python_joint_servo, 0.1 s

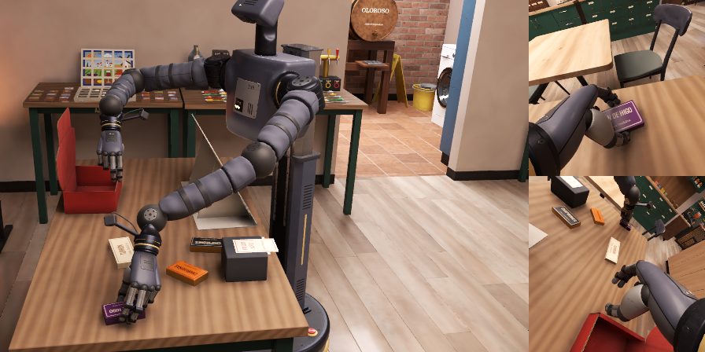R joints 74 50 -83 104 85 -51 -11, 521 -125 147, 0 0 -100, 46 89 0, 41, tips 15 19 124, 24 74 125, 6 75 125, -10 40 66, -21 39 60. L joints 68 28 -91 41 38 -54 122, 751 385 20, 41 -11 -91, -26 -97 0, 61, tips 15 -10 124, 24 -84 125, 6 -87 125, -10 -40 65, -21 -39 60. Torso joints 682. Base. Camera 1241 1460 790, -60 -72 -35, -78 62 5
right.servo_j([1.285, 0.870, -1.447, 1.821, 1.488, -0.887, -0.190])
right.gripper.move(0.041)
right.move_thumb(0.015, 0.019, 0.124)
right.move_index(0.024, 0.074, 0.125)
right.move_middle(0.006, 0.075, 0.125)
right.move_ring(-0.010, 0.040, 0.066)
right.move_little(-0.021, 0.039, 0.060)
left.servo_j([1.187, 0.483, -1.592, 0.717, 0.659, -0.941, 2.138])
left.gripper.move(0.061)
left.move_thumb(0.015, -0.010, 0.124)
left.move_index(0.024, -0.084, 0.125)
left.move_middle(0.006, -0.087, 0.125)
left.move_ring(-0.010, -0.040, 0.065)
left.move_little(-0.021, -0.039, 0.060)
torso.move(0.682)
base.move(0.000, 0.000, 0.000)

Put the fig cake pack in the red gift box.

right.move_index(0.024, 0.075, 0.125)
left.gripper.move(0.052)
left.move_thumb(0.015, -0.014, 0.124)
left.move_index(0.024, -0.079, 0.125)
left.move_middle(0.006, -0.082, 0.125)
left.move_little(-0.021, -0.039, 0.059)
